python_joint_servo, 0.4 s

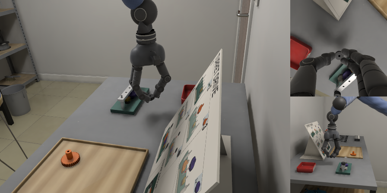R joints 121 21 -122 95 -69 27 -33, 810 -83 897, 0 -1 -100, -97 -25 0, 15, tips 0 -20 176, 15 17 178, -15 17 178. Torso joints 504. Base. Camera 795 -805 1282, -1 88 -48, 100 -4 -8
arm.servo_j([2.120, 0.364, -2.122, 1.662, -1.196, 0.469, -0.576])
arm.gripper.move(0.015)
arm.move_thumb(0.000, -0.020, 0.176)
arm.move_index(0.015, 0.017, 0.178)
arm.move_middle(-0.015, 0.017, 0.178)
torso.move(0.504)
base.move(0.000, 0.000, 0.000)

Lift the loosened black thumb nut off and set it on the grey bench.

arm.servo_j([2.062, 0.372, -2.097, 1.642, -1.210, 0.418, -0.062])
arm.gripper.move(0.000)
arm.move_thumb(0.000, -0.008, 0.171)
arm.move_index(0.015, 0.009, 0.175)
arm.move_middle(-0.015, 0.006, 0.174)
